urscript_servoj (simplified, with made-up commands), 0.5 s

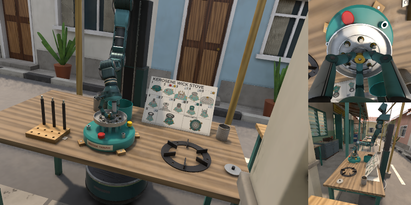R joints -18 11 89 21 -66 148, 473 163 134, -1 0 -100, -68 -74 1, 21, tips 0 -19 151, 16 9 151, -16 9 152. Torso joints 827. Base. Camera 1309 621 595, -89 -26 -36, -32 94 12
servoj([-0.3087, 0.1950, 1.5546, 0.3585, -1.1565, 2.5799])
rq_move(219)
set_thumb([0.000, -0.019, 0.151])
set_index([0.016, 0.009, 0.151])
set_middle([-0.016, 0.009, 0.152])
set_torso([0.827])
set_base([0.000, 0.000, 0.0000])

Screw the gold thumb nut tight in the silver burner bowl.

servoj([-0.2593, 0.2447, 1.5224, 0.5536, -1.3436, 2.2139])
rq_move(203)
set_thumb([0.000, -0.024, 0.151])
set_index([0.021, 0.012, 0.151])
set_middle([-0.021, 0.012, 0.152])
set_base([0.000, 0.000, -0.0001])
